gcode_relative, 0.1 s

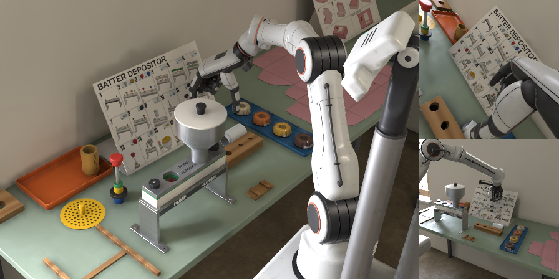R 644 -301 180, -2 -1 -100, 93 37 -2, 78, tips 21 -4 177, 21 129 178, 8 62 106, -14 57 94, -30 56 85. Base. Camera -334 1040 1276, 48 -65 -60, -79 -61 3

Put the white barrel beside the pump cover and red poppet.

G91 G1 X-1.5 Y-10.1 Z-10.3 A-0.9 B2.3 C-2.9 S62.2
M100 (thumb) 0.1 4.3 -0.1
M100 (index) 0.0 -4.8 -0.2
